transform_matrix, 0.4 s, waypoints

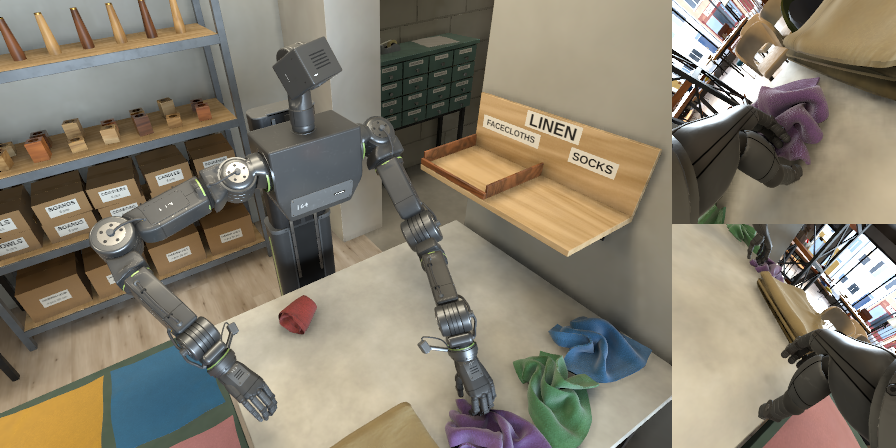R 453 -358 76, 9 5 -99, 86 50 10, 65, tips 12 1 105, 18 78 105, 3 78 105, -11 78 102, -23 77 91. L 673 54 25, -1 1 -100, -99 11 1, 32, tips 13 -17 104, 18 -61 105, 4 -62 105, -11 -62 102, -23 -64 91. Base. Camera 1002 -393 907, -73 35 -58, 48 87 -8
right matrix: -0.502 0.861 0.089 0.453 0.865 0.499 0.049 -0.358 -0.002 0.101 -0.995 0.076; gripper: 0.065; thumb: 0.012 0.001 0.105; index: 0.018 0.078 0.105; middle: 0.003 0.078 0.105; ring: -0.011 0.078 0.102; little: -0.023 0.077 0.091
left matrix: -0.107 -0.994 -0.006 0.673 -0.994 0.107 0.005 0.054 -0.004 0.006 -1.000 0.025; gripper: 0.032; thumb: 0.013 -0.017 0.104; index: 0.018 -0.061 0.105; middle: 0.004 -0.062 0.105; ring: -0.011 -0.062 0.102; little: -0.023 -0.064 0.091
base: 0.000 0.000 0.000

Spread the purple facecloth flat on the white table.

right matrix: -0.502 0.861 0.088 0.453 0.865 0.499 0.049 -0.358 -0.002 0.101 -0.995 0.076; little: -0.023 0.080 0.090
left matrix: -0.107 -0.994 -0.006 0.674 -0.994 0.107 0.005 0.053 -0.004 0.007 -1.000 0.021; index: 0.018 -0.062 0.105; ring: -0.011 -0.063 0.102
